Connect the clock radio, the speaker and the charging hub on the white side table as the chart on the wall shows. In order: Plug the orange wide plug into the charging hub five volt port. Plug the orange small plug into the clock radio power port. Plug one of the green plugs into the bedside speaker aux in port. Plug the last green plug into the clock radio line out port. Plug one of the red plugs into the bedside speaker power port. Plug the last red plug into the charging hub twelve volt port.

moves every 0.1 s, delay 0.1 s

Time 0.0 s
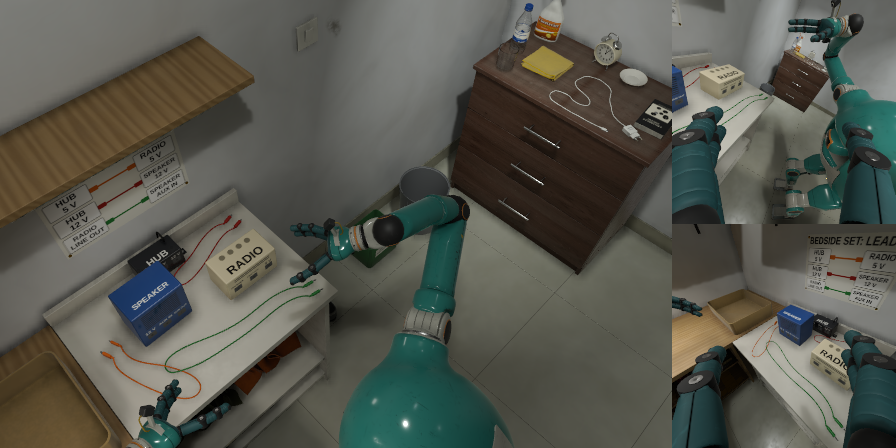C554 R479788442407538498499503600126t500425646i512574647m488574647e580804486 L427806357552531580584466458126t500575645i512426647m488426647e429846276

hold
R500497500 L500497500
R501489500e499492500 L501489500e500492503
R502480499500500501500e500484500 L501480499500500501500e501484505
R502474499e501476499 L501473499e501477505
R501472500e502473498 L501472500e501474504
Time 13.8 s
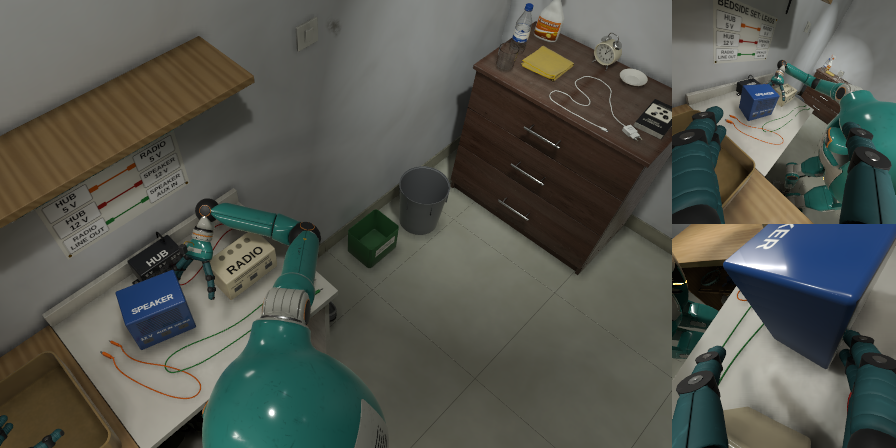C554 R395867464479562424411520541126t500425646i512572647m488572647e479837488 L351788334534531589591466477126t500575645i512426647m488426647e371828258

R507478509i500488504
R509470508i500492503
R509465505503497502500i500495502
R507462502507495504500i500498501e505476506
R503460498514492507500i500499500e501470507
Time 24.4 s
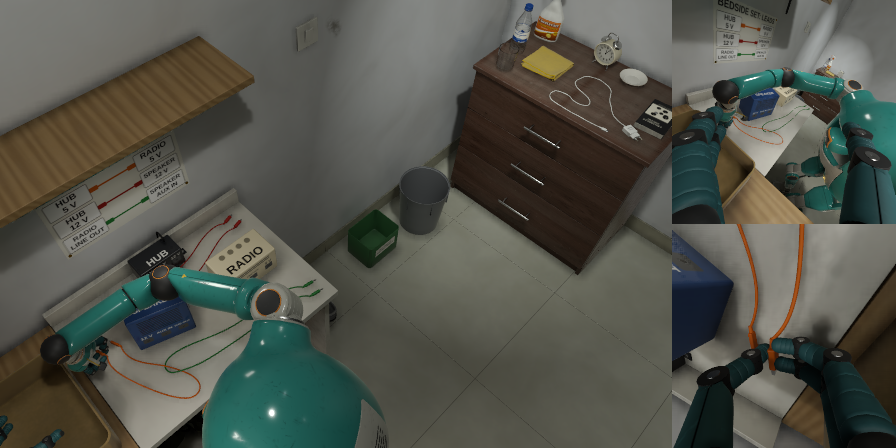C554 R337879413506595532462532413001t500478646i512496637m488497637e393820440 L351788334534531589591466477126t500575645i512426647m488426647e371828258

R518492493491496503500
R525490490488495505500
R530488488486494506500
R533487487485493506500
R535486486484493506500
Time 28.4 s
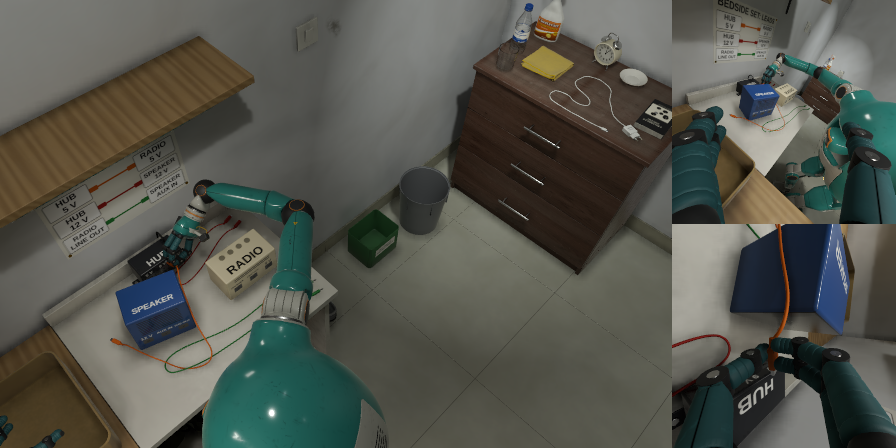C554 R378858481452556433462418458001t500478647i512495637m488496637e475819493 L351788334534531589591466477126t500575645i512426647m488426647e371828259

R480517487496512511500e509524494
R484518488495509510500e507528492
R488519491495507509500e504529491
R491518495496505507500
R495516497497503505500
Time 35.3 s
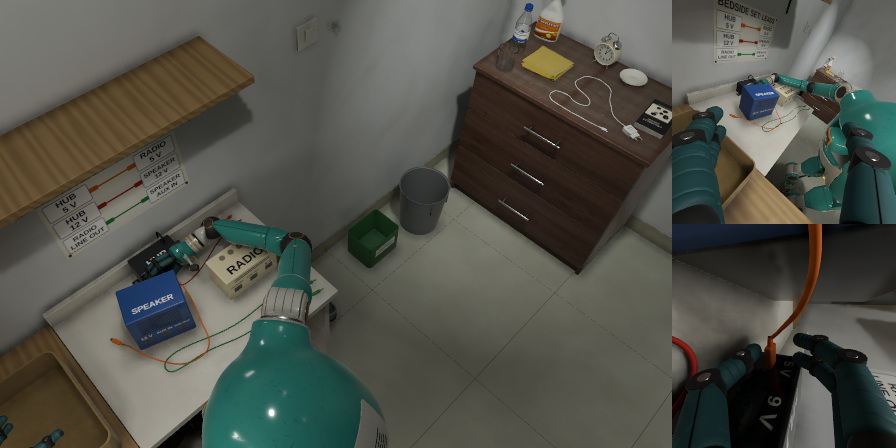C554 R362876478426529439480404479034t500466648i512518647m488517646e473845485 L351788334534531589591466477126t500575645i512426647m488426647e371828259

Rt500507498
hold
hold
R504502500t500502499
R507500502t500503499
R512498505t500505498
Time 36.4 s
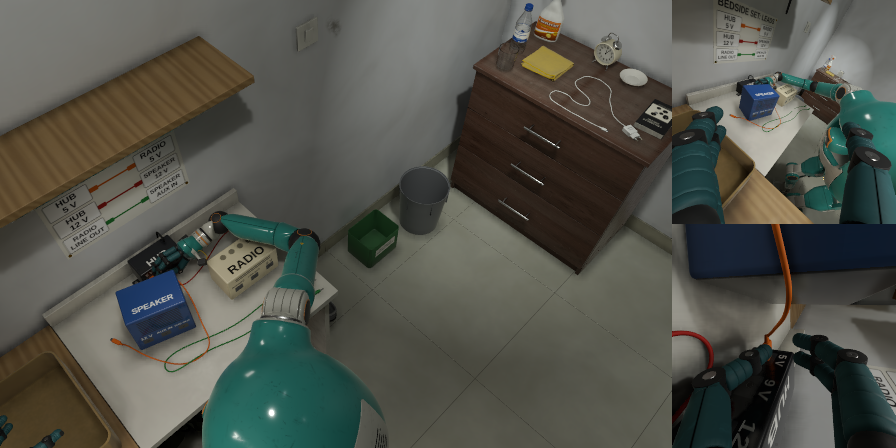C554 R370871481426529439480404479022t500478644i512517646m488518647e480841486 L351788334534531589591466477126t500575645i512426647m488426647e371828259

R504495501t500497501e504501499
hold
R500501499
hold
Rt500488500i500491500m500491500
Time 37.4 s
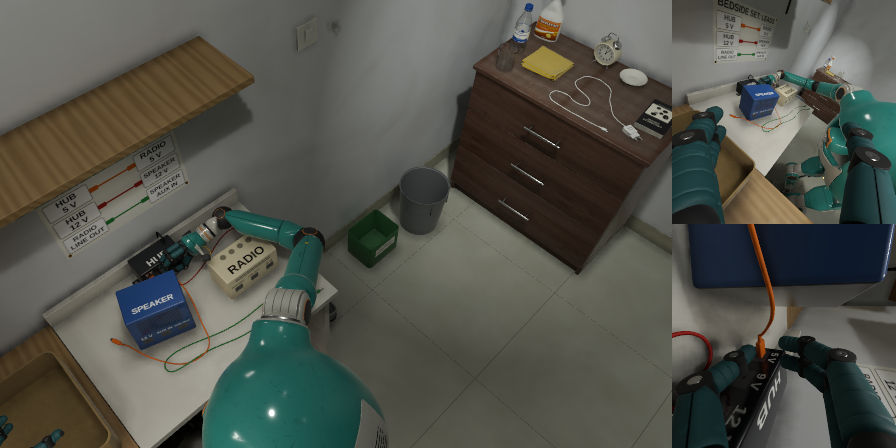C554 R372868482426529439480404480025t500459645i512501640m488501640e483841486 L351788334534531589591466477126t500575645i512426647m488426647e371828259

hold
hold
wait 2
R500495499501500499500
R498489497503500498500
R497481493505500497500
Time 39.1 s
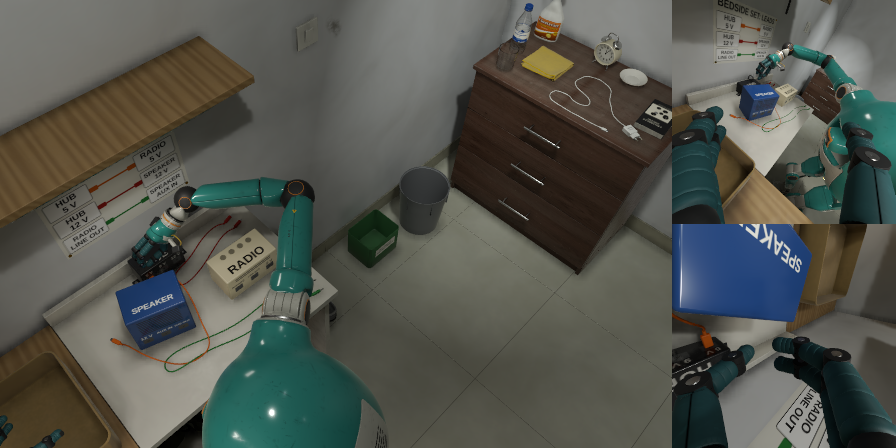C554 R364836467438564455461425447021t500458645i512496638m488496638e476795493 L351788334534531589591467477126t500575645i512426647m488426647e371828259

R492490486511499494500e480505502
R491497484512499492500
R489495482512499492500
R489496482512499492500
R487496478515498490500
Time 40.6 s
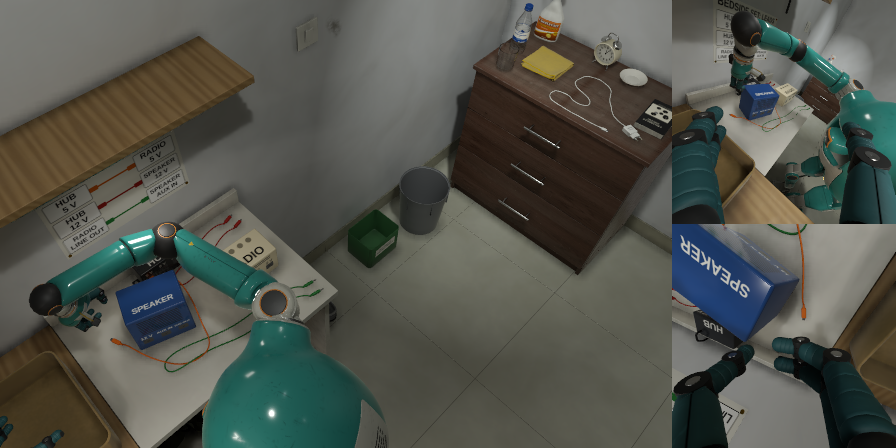C554 R343839424507593536458536417021t500458645i512496638m488496638e397790450 L351788334534531589591466477126t500575645i512426647m488426647e371828259

R498551495502499498500e493507488
R499553498e495517495
R500554500e496525498
R500550501
R500543500
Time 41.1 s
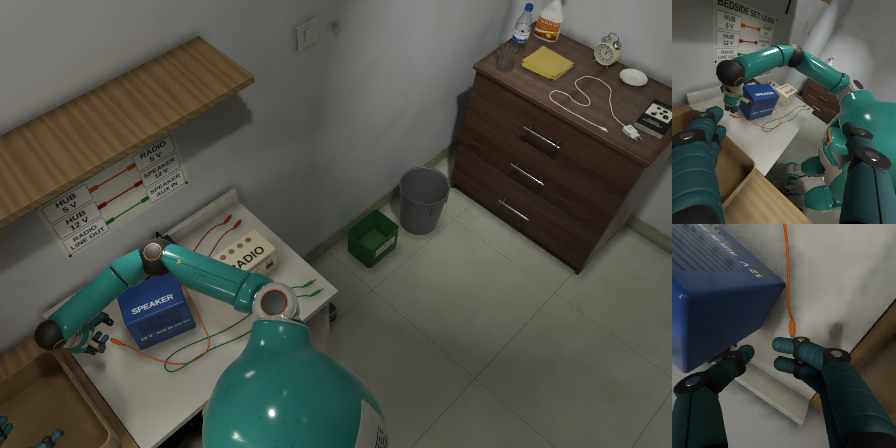C554 R341865422511590542461543418021t500458645i512496638m488496638e392796443 L351788334534531589591466477126t500575645i512426647m488426647e371828259

R500535499
R500525500500500500500
R500516500
R500508500
hold
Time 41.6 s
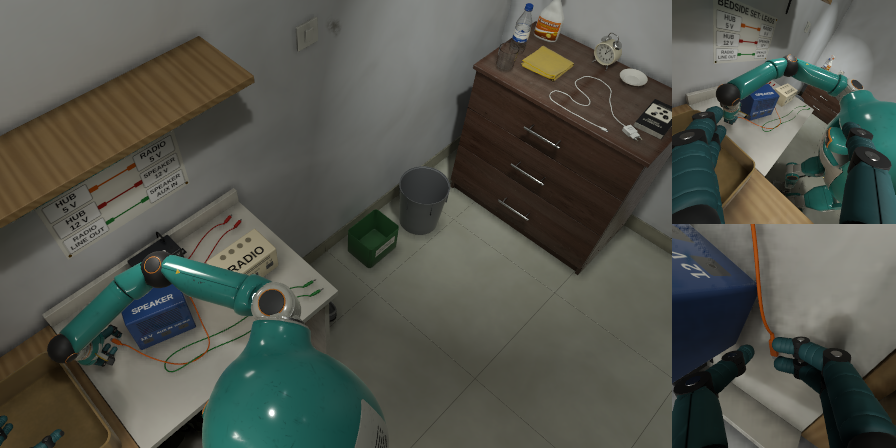C554 R341882422512590541461543418021t500458645i512496638m488496638e391806441 L351788334534531589591466477126t500575645i512426647m488426647e371828259

hold
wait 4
R499499500
hold
hold
hold
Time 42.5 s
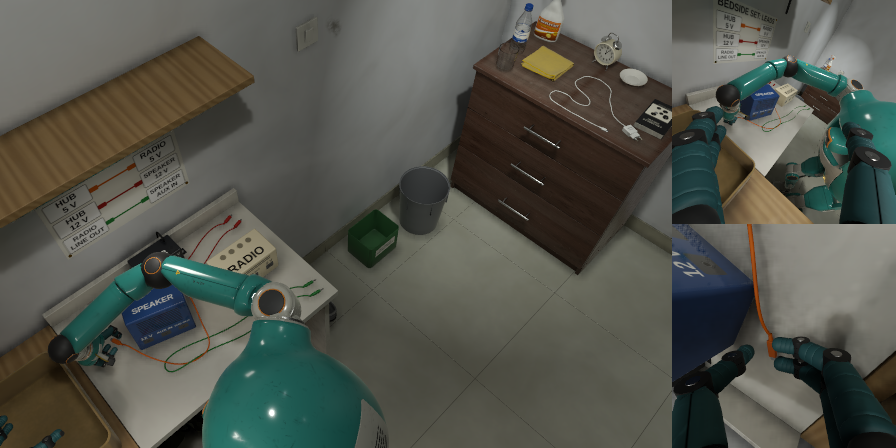C554 R341882422511590541461542418021t500458645i512496638m488496638e391807441 L351788334534531589591466477126t500575645i512426647m488426647e371828259

R499502503
R498505508
R497508511
R497510511
R498511506
R498511501
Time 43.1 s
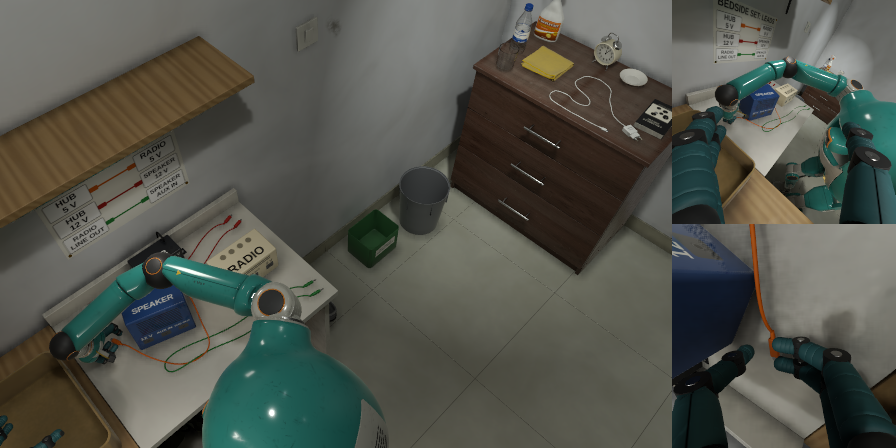C554 R340885426511590541461542418021t500458645i512496638m488496638e392809442 L351788334534531589591466477126t500575645i512426647m488426647e371828259

R497508495
R496504491
R495500488
R494497489i500503501
R496491493i500505502
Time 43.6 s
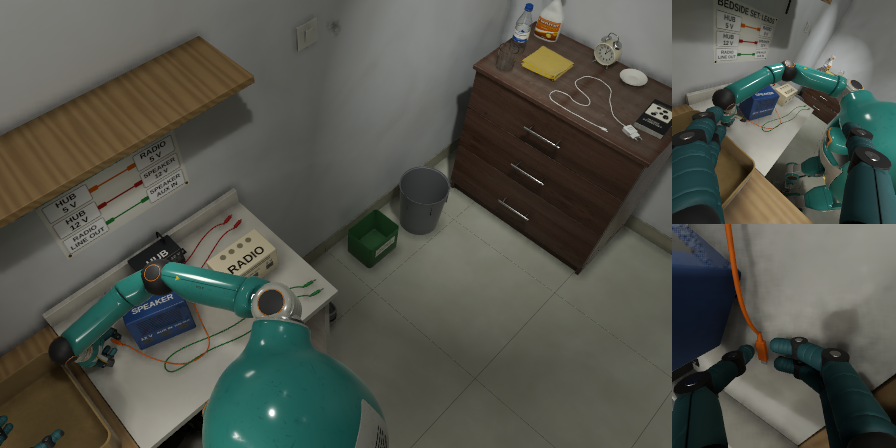C554 R338888423511590541461542418020t500458645i512494637m488496638e390811438 L351788334534531589591466477126t500575645i512426647m488426647e371828259

R499486498i500502501
R500486501i500499500e501488504
R501489502
R501494501
hold
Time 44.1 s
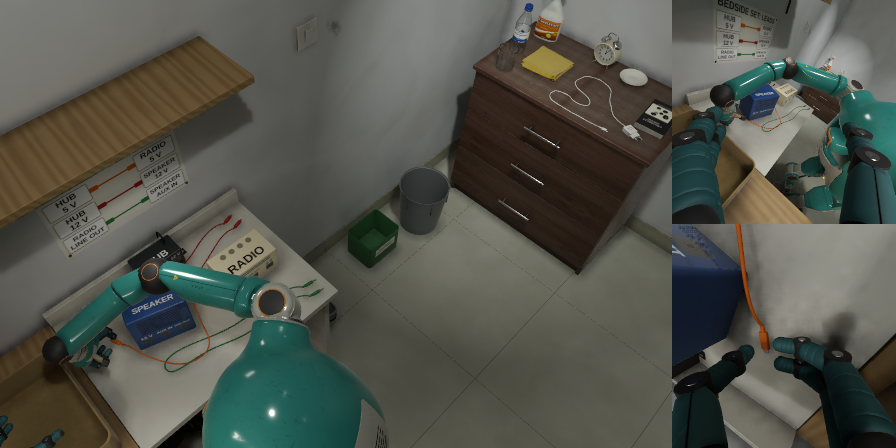C554 R337883421511590541461542418021t500458645i512497638m488496638e390808437 L351788334534531589591466477126t500575645i512426647m488426647e371828259

R500500500
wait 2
R501503504497500501500
R502506507494500503500
R504509511491499504500
R504510511490499504500
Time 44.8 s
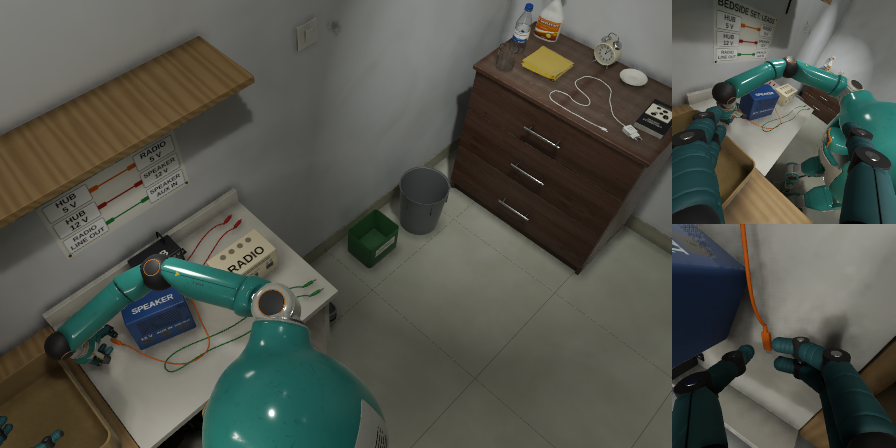C554 R337883423510592537460538416021t500458645i512496638m488496638e391807441 L351788334534531589591466477126t500575645i512426647m488426647e371828259

R503512508493500503500
R501512504497500502500
R500510501
R500506499
R499504497i500503501
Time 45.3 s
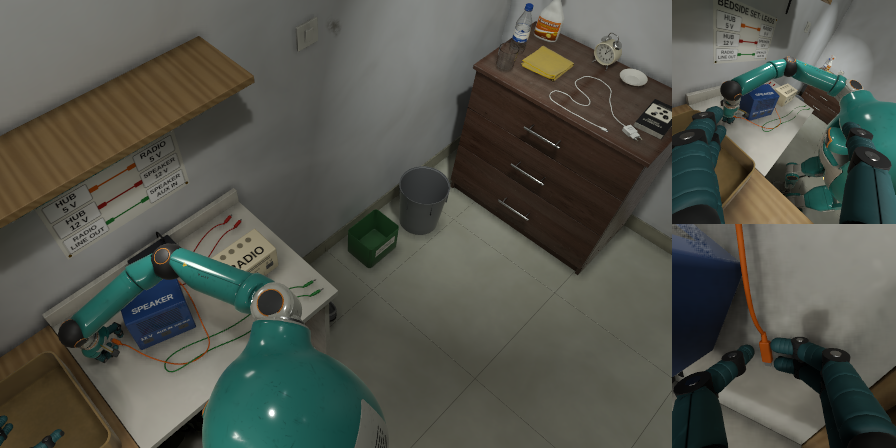C554 R338889426505596528460527413020t500458645i512494636m488496637e395810449 L351788334534531589591466477126t500575645i512426647m488426647e371828259

R498503495i500506503m500501501
R496502491i500509505m500503502
R495502489i500513508m500505504
R496502490t500501501i500514508m500506505
R498501493i500515508m500508505
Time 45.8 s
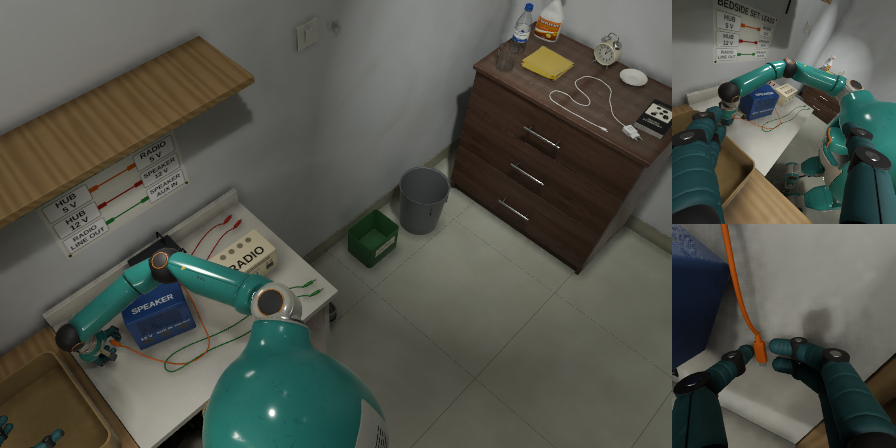C554 R337889423505596528460528413019t500458645i512494635m488495637e394811446 L351788334534531589591466477126t500575645i512426647m488426647e371828259

R499496496i500515508m500508505
R500491499
R500489501t500499499i500496498m500497497
R500490501i500487494
R500494500i500489494
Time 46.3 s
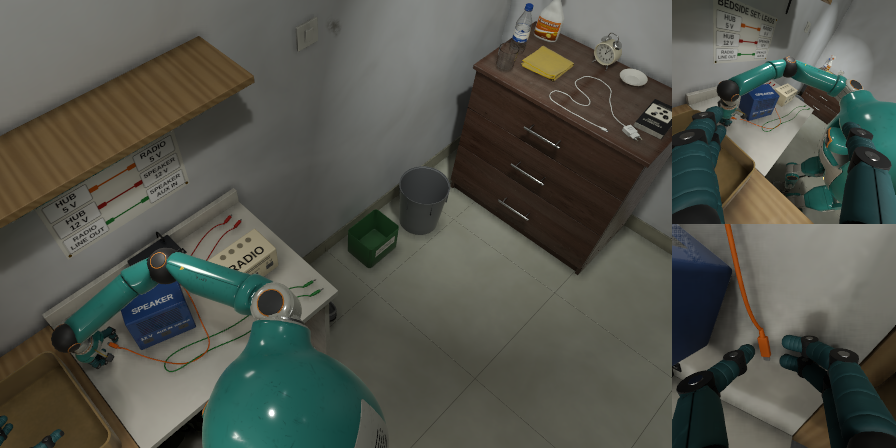C554 R336886422505596528460528413028t500458646i512506642m488502642e393809446 L351788334534531589591466477126t500575645i512426647m488426647e371828259

Ri500496498
Ri500501500m500499500
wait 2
R501499503497499501500t500503493i500523494m500522493e503495507
R503499505494499502500t500508488i500525494m500524493
R505498508492498504500t500510485
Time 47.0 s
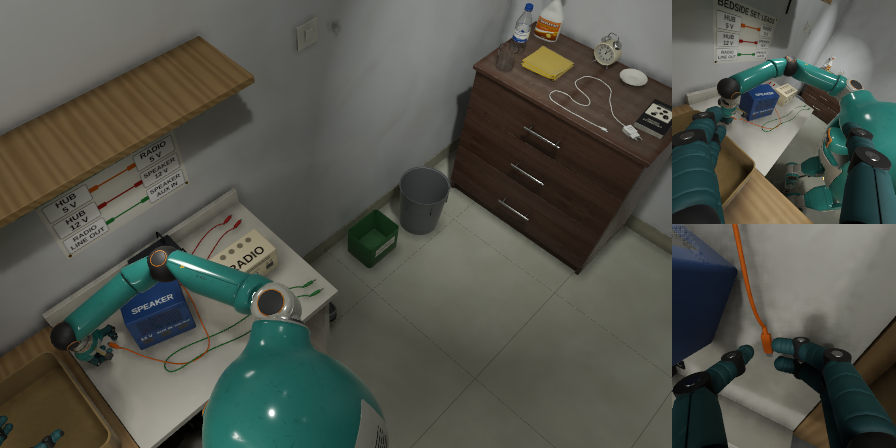C554 R337884422504596527460526412023t500458644i512499636m488499636e394807447 L351788334534531589591466477126t500575645i512426647m488426647e371828259

R506499509490498505500t500509490i500511498
R505499511489498505500t500506495
R505499510490498505500t500503499
R504499508492498505500t500505500
R503500506493498503500t500506500
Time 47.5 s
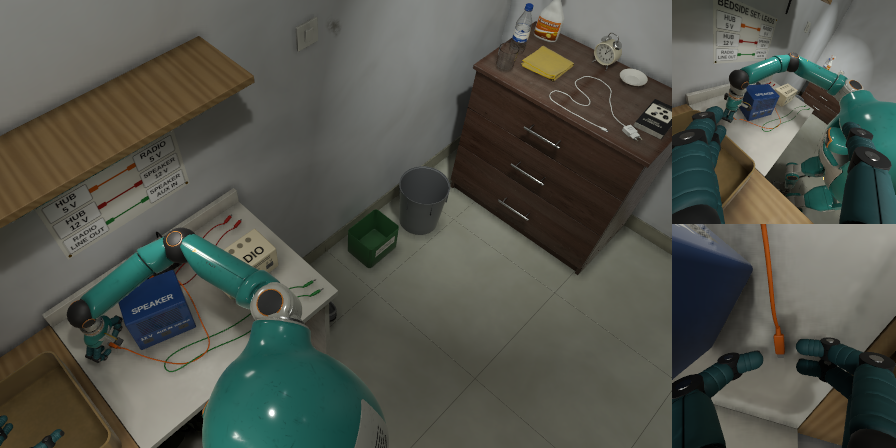C554 R339884426496599511461509408032t500471629i512520631m488520631e402807461 L351788334534531589591466477126t500575645i512426647m488426647e371828259

R502500504i500499500m500499500
Rt500505499i500498499m500498499
Rt500503500i500500499m500500499
R500500499500500501500t500502499i500499499m500499499
Rt500501500i500501500m500501500
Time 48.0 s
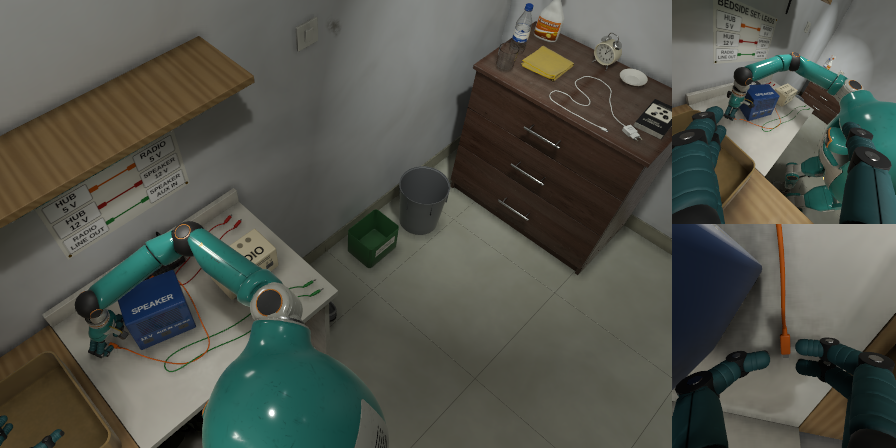C554 R340883428492600503463500407024t500478629i512519630m488519630e406807465 L351788334534531589591466477126t500575645i512426647m488426647e371828259

R500500500500500500500i500501501m500501501
hold
R500500500
R500501500
R500504500
R501509500
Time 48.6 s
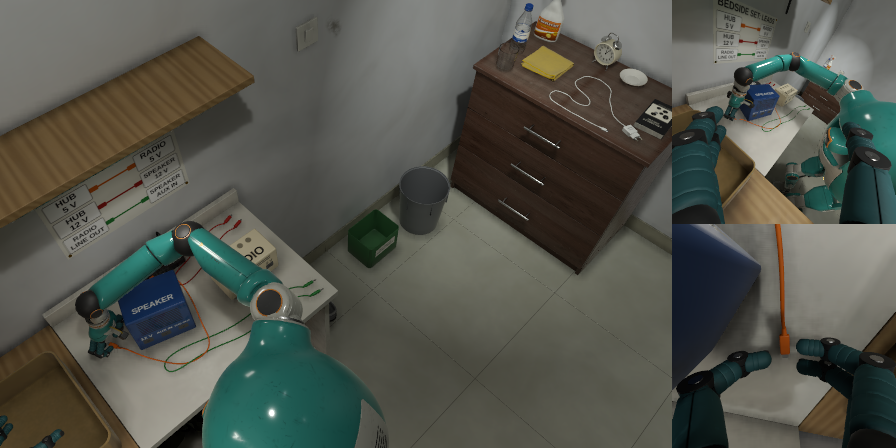C554 R340883428492600503463500407024t500479629i512520631m488520631e406807466 L351788334534531589591466477126t500575645i512426647m488426647e371828259

R501513500
R501514500
R500511500
R500507500
R500503500
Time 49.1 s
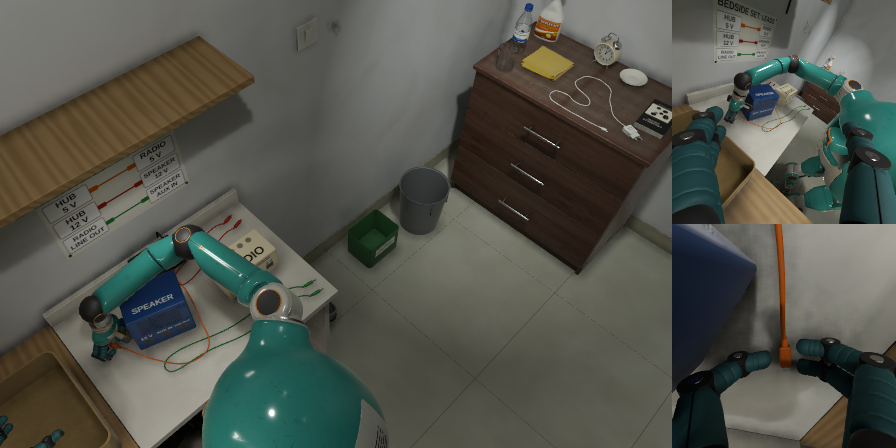C554 R340889428492600503463500407024t500479629i512520631m488520631e406810465 L351788334534531589591466477126t500575645i512426647m488426647e371828259

hold
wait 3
Rt500505500i500495500m500495500
hold
Rm500495500
Rt500503500i500495500m500495500
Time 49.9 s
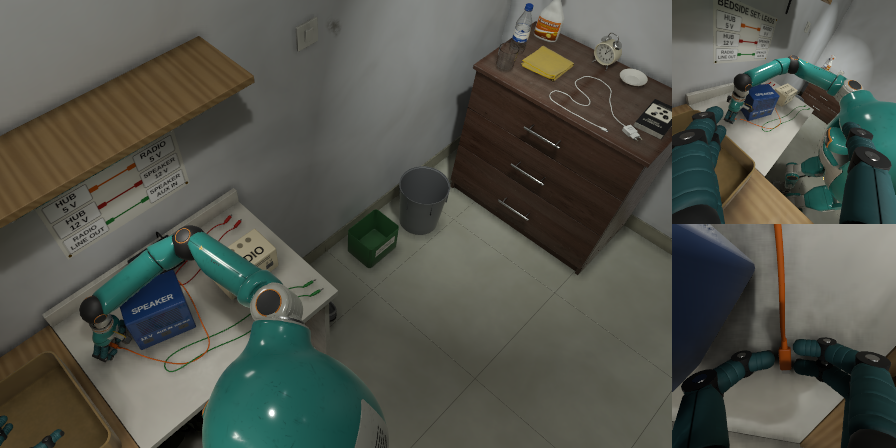C554 R340890428492600503463500407016t500483629i512516630m488516631e406811465 L351788334534531589591466477126t500575645i512426647m488426647e371828259

Ri500496500m500495500
Rt500503500i500496501m500495500
Rt500503500i500496501m500495500
Rt500499500i500495501m500499500
Rt500502498i500498499m500498498
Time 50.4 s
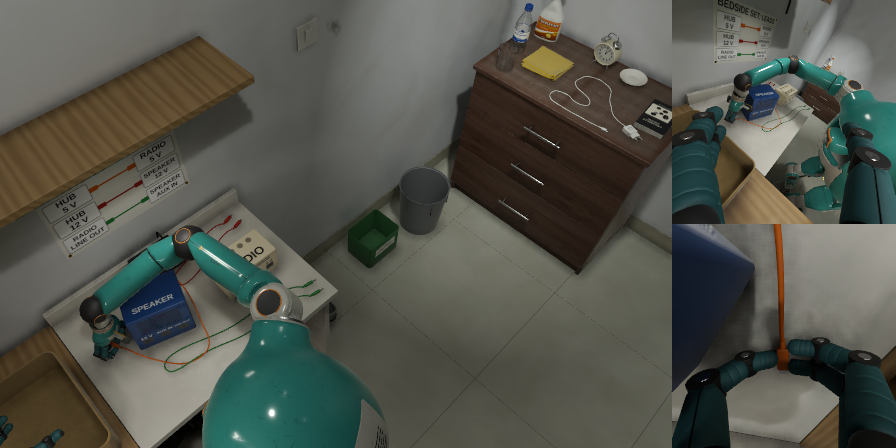C554 R340890428492600503463500407009t500485630i512511631m488511631e406811465 L351788334534531589591466477126t500575645i512426647m488426647e371828259

Rt500508495i500495496m500493496
Rt500514491i500492493m500489493
R500501500i500491494m500490494
R500499500t500513493i500490495
R500495500m500489495
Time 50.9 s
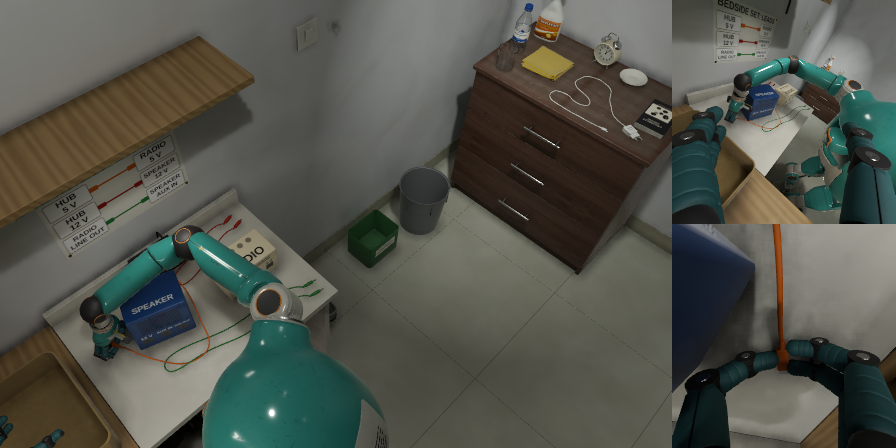C554 R340890428492600503463500407007t500486629i512510630m488510630e406811465 L351788334534531589591466477126t500575645i512426647m488426647e371828259

R500490500t500513492i500489494m500489494
R500486500
R499484500t500513491m500488493
R499484500i500488493
R500488500t500514491e501491501
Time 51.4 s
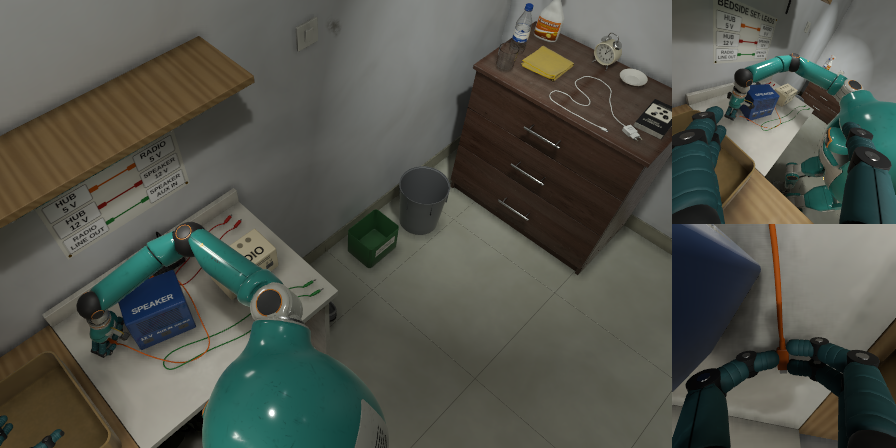C554 R340884428492600503463500407007t500487629i512510631m488510631e406808466 L351788334534531589591466477126t500575645i512426647m488426647e371828259

Rm500487493e500493500
hold
hold
hold
R500499496
R500498492
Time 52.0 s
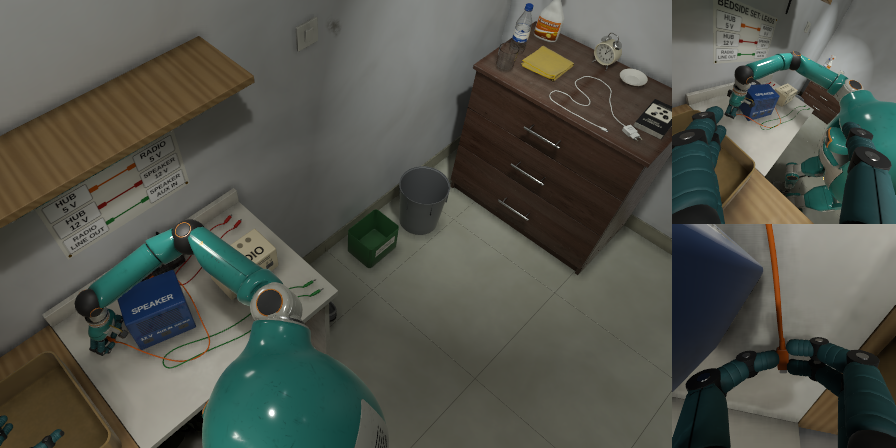C554 R340882428492600503463500407007t500487629i512510631m488510631e406805466 L351788334534531589591466477126t500575645i512426647m488426647e371828259

R499496485
R500495480
R503494474
R508493469
R514493466500499501500
